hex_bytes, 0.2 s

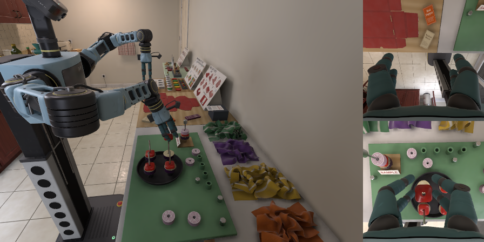R -32 411 635, 42 91 5, 13 0 -99, 32, tips 19 -24 131, 19 23 131, -19 26 131, -19 -26 131. L -204 274 1074, 0 100 0, 14 0 -99, 112, tips 19 66 131, 19 -66 131, -19 -66 131, -19 66 131. Base. Camera 1444, 1 48 88, 100 -2 0

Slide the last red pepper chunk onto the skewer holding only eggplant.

7D27F7867800800800B748008008008008008008007F3800800800800800800800800800800000800800800800800800800800800800800800800800800
